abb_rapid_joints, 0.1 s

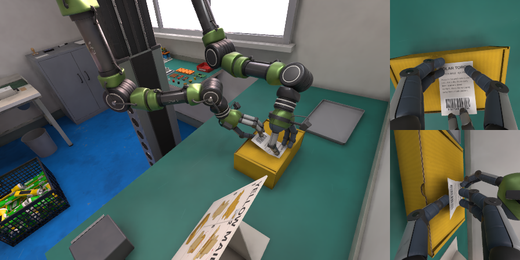R joints -32 -5 102 2 -75 15, 524 35 122, 81 33 -48, 50 3 87, 15, tips 0 -18 145, 12 15 147, -12 15 146. L joints -13 23 73 38 -86 88, 617 35 106, 18 0 -98, -21 -98 -4, 37, tips 0 27 145, 12 -27 147, -12 -27 146. Torso joints 721. Base. Camera 745 -477 602, -57 52 -63, 74 66 -12
T_ROB_R: MoveAbsJ [-31.9,-4.9,101.9,2.1,-74.6,15.4], vmax, fine, tool0;
T_ROB_R: g_MoveTo 15.4;
T_ROB_R: Set_thumb [0.0,-17.6,145.3];
T_ROB_R: Set_index [11.5,15.0,146.5];
T_ROB_R: Set_middle [-11.5,14.8,146.4];
T_ROB_L: MoveAbsJ [-12.9,22.9,72.8,37.7,-86.5,87.7], vmax, fine, tool0;
T_ROB_L: g_MoveTo 37.1;
T_ROB_L: Set_thumb [0.0,27.1,145.4];
T_ROB_L: Set_index [11.5,-27.1,146.6];
T_ROB_L: Set_middle [-11.5,-27.2,146.5];
Set_torso [720.8];
Set_base [0.0,0.0,0.0];

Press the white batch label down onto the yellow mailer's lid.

T_ROB_R: MoveAbsJ [-32.5,-6.4,103.5,1.9,-74.7,16.1], vmax, fine, tool0;
T_ROB_R: g_MoveTo 15.7;
T_ROB_R: Set_thumb [0.0,-17.1,145.8];
T_ROB_R: Set_index [11.5,14.5,146.5];
T_ROB_R: Set_middle [-11.5,15.5,146.3];
T_ROB_L: MoveAbsJ [-13.2,22.9,72.0,36.8,-85.7,87.7], vmax, fine, tool0;
T_ROB_L: g_MoveTo 42.6;
T_ROB_L: Set_thumb [0.0,32.2,146.9];
T_ROB_L: Set_index [11.5,-27.2,146.6];
T_ROB_L: Set_middle [-11.5,-27.1,146.5];
